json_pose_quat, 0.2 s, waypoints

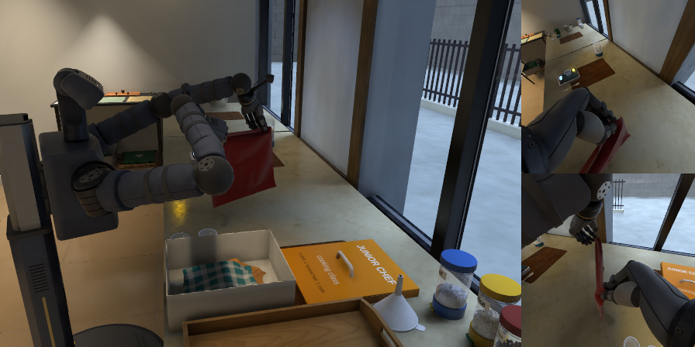R 468 -55 329, 15 60 -79, 97 -25 0, 0, tips 15 43 126, 23 52 126, 4 49 127, -13 47 122, -28 48 109. L 708 17 330, 35 -22 -91, -41 -91 7, 0, tips 15 -33 123, 22 -46 124, 4 -44 124, -13 -47 122, -28 -48 110. Base. Camera -43 -1274 707, 46 81 -35, 87 -49 1
{"right": {"position": [0.468, -0.055, 0.329], "rotation": [0.200, -0.747, -0.579, -0.258], "gripper": 0.000, "thumb": [0.015, 0.043, 0.126], "index": [0.023, 0.052, 0.126], "middle": [0.004, 0.049, 0.127], "ring": [-0.013, 0.047, 0.122], "little": [-0.028, 0.048, 0.109]}, "left": {"position": [0.708, 0.017, 0.330], "rotation": [0.076, 0.957, -0.197, 0.198], "gripper": 0.000, "thumb": [0.015, -0.033, 0.123], "index": [0.022, -0.046, 0.124], "middle": [0.004, -0.044, 0.124], "ring": [-0.013, -0.047, 0.122], "little": [-0.028, -0.048, 0.110]}, "base": [0.000, 0.000, 0.000]}

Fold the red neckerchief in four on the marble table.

{"right": {"position": [0.468, -0.054, 0.329], "rotation": [0.200, -0.747, -0.580, -0.258], "gripper": 0.001, "thumb": [0.016, 0.062, 0.119], "index": [0.020, 0.039, 0.121], "middle": [0.004, 0.043, 0.124], "ring": [-0.013, 0.048, 0.122]}, "left": {"position": [0.708, 0.017, 0.331], "thumb": [0.016, -0.043, 0.120], "index": [0.020, -0.039, 0.121], "middle": [0.004, -0.044, 0.123]}, "base": [0.000, 0.000, 0.001]}
